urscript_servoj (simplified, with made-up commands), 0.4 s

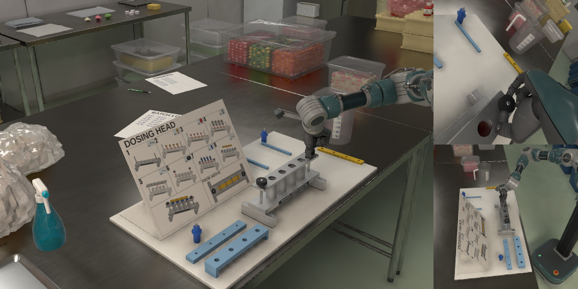R joints 15 71 -32 115 39 -110 130, 380 -430 127, -1 0 -100, -16 -99 1, 13, tips 16 27 106, 18 66 108, 6 45 63, -10 42 56, -22 42 51. Torso joints 776. Base. Camera 343 966 861, 22 -87 -45, -97 -24 -1
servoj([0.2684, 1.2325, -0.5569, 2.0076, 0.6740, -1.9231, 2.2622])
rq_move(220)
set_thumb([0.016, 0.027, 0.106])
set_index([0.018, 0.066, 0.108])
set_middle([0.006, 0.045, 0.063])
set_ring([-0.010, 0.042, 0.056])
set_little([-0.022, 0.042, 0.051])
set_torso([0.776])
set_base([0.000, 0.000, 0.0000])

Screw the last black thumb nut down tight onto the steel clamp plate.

servoj([0.2731, 1.2307, -0.5558, 2.0030, 0.6701, -1.9215, 2.2572])
rq_move(225)
set_thumb([0.016, 0.026, 0.106])
set_index([0.018, 0.067, 0.108])
set_ring([-0.010, 0.041, 0.056])
set_little([-0.021, 0.041, 0.051])
set_base([0.000, 0.000, 0.0001])
